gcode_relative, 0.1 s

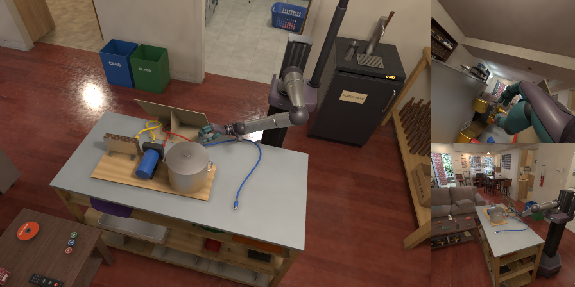R 498 -418 155, 53 -69 -49, 10 -52 85, 27, tips 15 26 124, 24 68 125, 7 68 125, -10 41 64, -22 40 58. Base. Camera 1537 -136 1325, -65 -13 -75, -24 97 4

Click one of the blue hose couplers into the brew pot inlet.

G91 G1 X-2.1 Y2.0 Z-3.2 A2.5 B-1.4 C-2.8 S27.9
